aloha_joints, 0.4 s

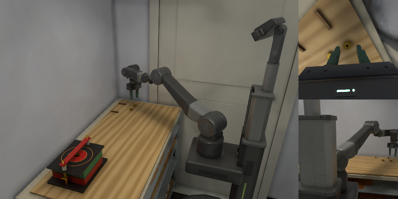R joints 29 74 18 0 88 1, 689 -430 82, 0 1 -100, -50 -86 0, 44. Torso joints 447. Base. Camera 23 1191 896, 29 -86 -43, -95 -32 0
[0.515, 1.293, 0.320, 0.004, 1.530, 0.013, 0.40, 0.447, 0.000, 0.000, 0.000]

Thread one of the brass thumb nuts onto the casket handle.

[0.512, 1.285, 0.400, 0.004, 1.458, 0.016, 0.40, 0.447, 0.000, 0.000, 0.000]
